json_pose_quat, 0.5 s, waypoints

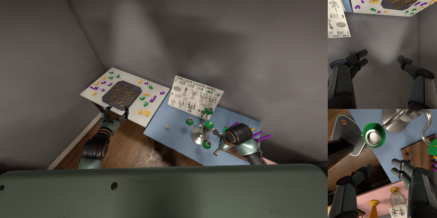R 260 -328 1021, -4 -10 -99, 63 -78 5, 41, tips 0 -30 146, 12 28 147, -12 28 146. L 451 244 1176, 96 -8 -25, 13 98 17, 68, tips 0 43 146, 12 -41 147, -12 -42 147. Base. Camera 121 0 1683, 54 -1 -84, -2 -100 0
{"right": {"position": [0.260, -0.328, 1.021], "rotation": [0.040, 0.942, 0.332, -0.033], "gripper": 0.041, "thumb": [0.000, -0.030, 0.146], "index": [0.012, 0.028, 0.147], "middle": [-0.012, 0.028, 0.146]}, "left": {"position": [0.451, 0.244, 1.176], "rotation": [0.611, 0.103, 0.785, 0.029], "gripper": 0.068, "thumb": [0.000, 0.043, 0.146], "index": [0.012, -0.041, 0.147], "middle": [-0.012, -0.042, 0.147]}, "base": [0.000, 0.000, 0.000]}

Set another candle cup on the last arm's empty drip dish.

{"right": {"position": [0.198, -0.483, 0.932], "rotation": [0.068, 0.839, 0.527, -0.113], "gripper": 0.040}, "left": {"position": [0.450, 0.242, 1.177], "thumb": [0.000, 0.044, 0.146]}}
